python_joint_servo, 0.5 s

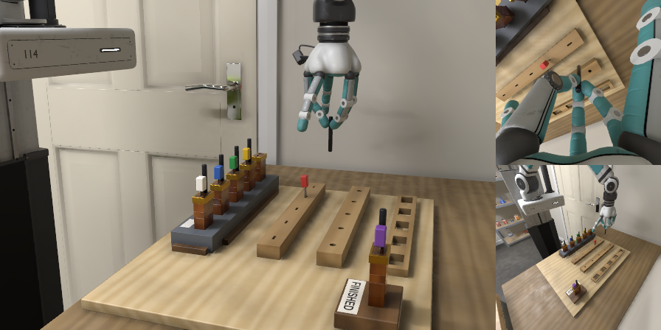R joints -34 42 94 0 43 26, 539 324 172, 0 0 -100, 99 14 0, 2, tips 0 -9 146, 101 -33 139, 6 7 147, -5 7 147, -101 -33 138. Torso joints 809. Base. Camera 853 -639 343, -44 86 -25, 89 46 -1
arm.servo_j([-0.591, 0.739, 1.639, 0.004, 0.756, 0.451])
arm.gripper.move(0.002)
arm.move_thumb(0.000, -0.009, 0.146)
arm.move_index(0.101, -0.033, 0.139)
arm.move_middle(0.006, 0.007, 0.147)
arm.move_ring(-0.005, 0.007, 0.147)
arm.move_little(-0.101, -0.033, 0.138)
torso.move(0.809)
base.move(0.000, 0.000, 0.000)

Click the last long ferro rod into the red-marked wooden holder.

arm.servo_j([-0.703, 0.545, 1.985, 0.008, 0.614, 0.567])
arm.gripper.move(0.013)
arm.move_thumb(0.000, 0.015, 0.129)
arm.move_index(0.099, -0.032, 0.140)
arm.move_middle(-0.007, -0.012, 0.131)
arm.move_ring(0.008, -0.013, 0.131)
arm.move_little(-0.090, -0.029, 0.144)
